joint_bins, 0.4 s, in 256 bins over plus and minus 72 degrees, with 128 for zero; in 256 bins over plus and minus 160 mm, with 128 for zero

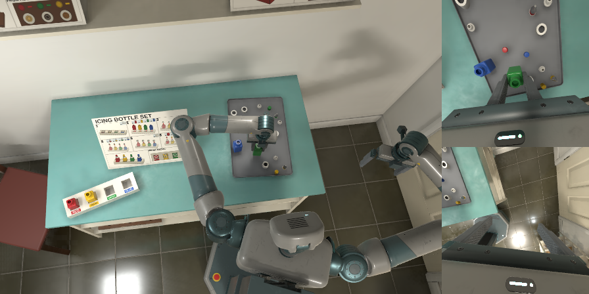R joints 115 58 -85 116 -66 107 -118, 481 -320 320, 0 0 -100, 0 -100 0, 128. L joints 84 40 -83 119 -92 95 -89, 518 170 100, 0 0 -100, 22 -98 0, 39. Torso joints 645. Base. Camera -121 212 1659, 36 8 -93, 27 -96 2

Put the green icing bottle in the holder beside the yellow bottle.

129 128 128 127 129 129 128 255 136 143 133 139 140 133 141 58 125 128 128 128
